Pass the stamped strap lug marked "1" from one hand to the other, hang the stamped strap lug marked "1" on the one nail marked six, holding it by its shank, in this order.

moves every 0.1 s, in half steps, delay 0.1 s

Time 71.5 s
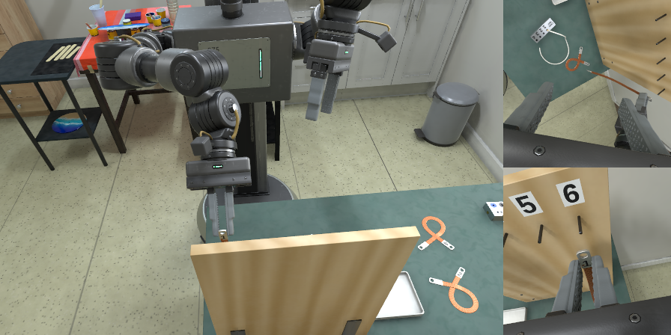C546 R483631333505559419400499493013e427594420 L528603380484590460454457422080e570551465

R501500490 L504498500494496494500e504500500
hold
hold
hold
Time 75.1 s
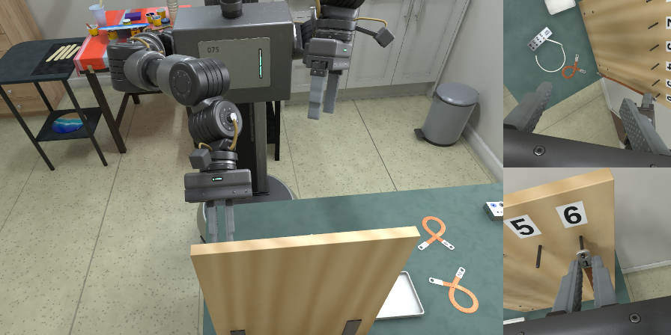C546 R483630326505559419400499494013e433595421 L529603380487589457454456423080e570551465

R501500490
R501502490
R499500490
R501502490
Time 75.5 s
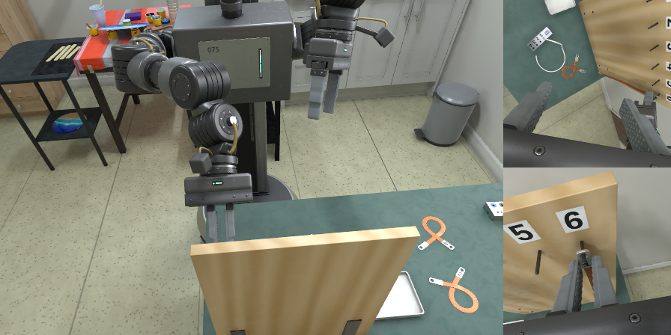C546 R483631324505559419400499494013e435596421 L529603380487589457454456423080e570551465

R501502490
hold
hold
hold
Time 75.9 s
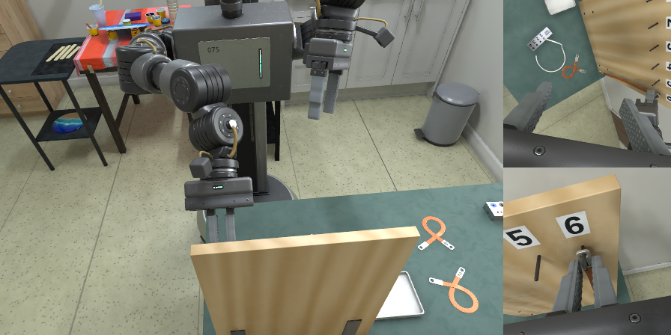C546 R483631322505559419400499494013e437597421 L529603380487589457454456423080e570551465

R498500500
hold
hold
hold
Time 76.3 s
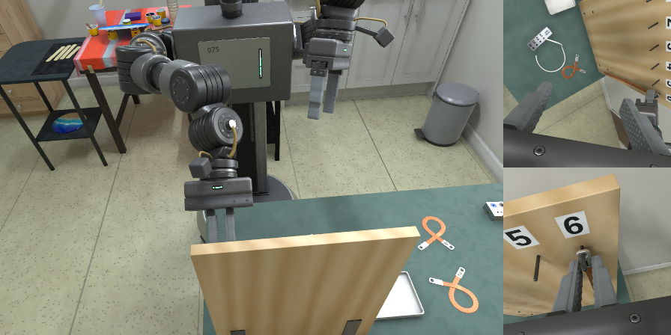C546 R483631322505559419400500494013e436597421 L529603380487589457454456423080e570551465

hold
hold
hold
hold
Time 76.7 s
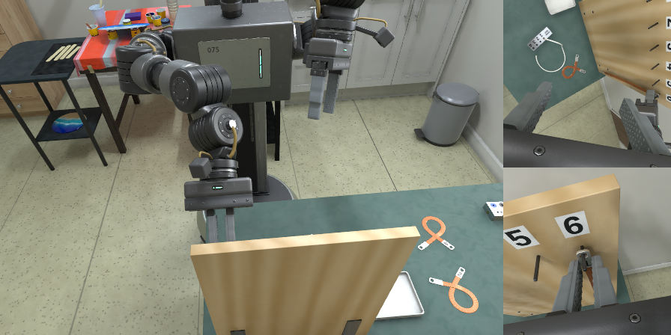C546 R483631322505559419400500494013e436597421 L529603380487589457454456423080e570551465

hold
hold
hold
hold
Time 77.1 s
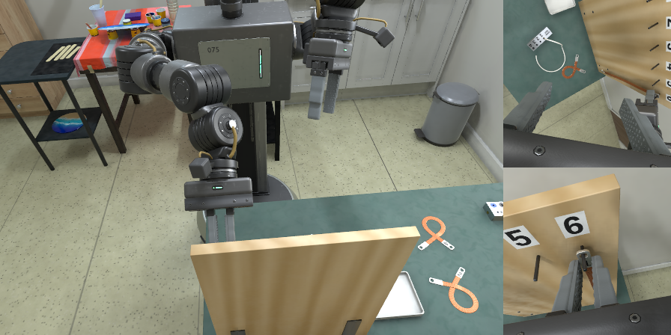C546 R483631322505559419400500494013e436597421 L529603380487589457454456423080e570551465

hold
R500498500500500500523
hold
hold
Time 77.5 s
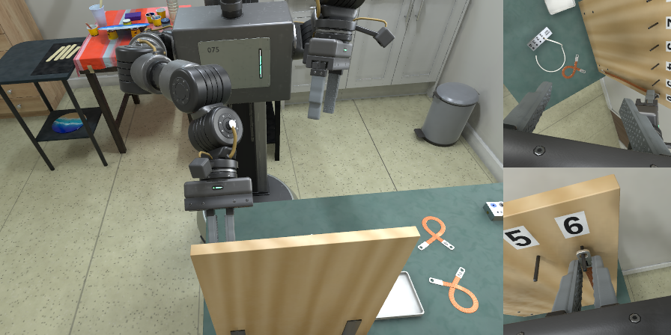C546 R483631322505559419400500494014e436597421 L529603380487589457454456423080e570551465

hold
R500500502498500500503
R499490516
R496474536500500500515
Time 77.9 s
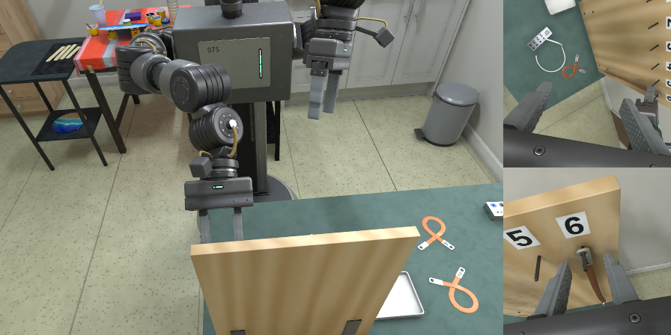C546 R483631323505558419400499494039e436597421 L529603380487589457454456423080e570551465

R494456563
R496444586500500500520
R495442597e455440523
R494446593500500500513e464426535
